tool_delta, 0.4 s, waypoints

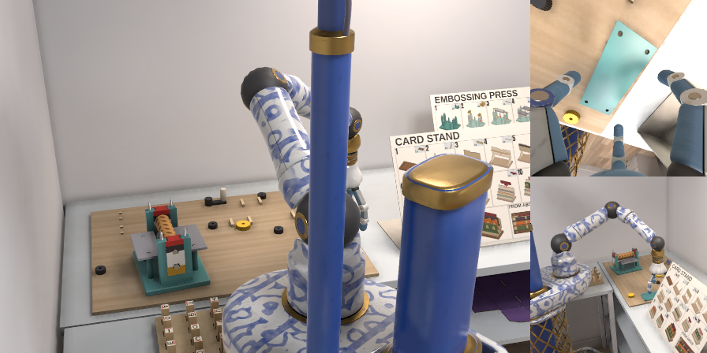R 186 862 1599, 0 100 0, 98 0 17, 120, tips 0 -67 147, 60 34 147, -59 34 147. Base. Camera 935, 0 43 91, 100 1 0

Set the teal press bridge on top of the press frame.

R500500546500500500501t500501500i500500500m500500500 B500500500
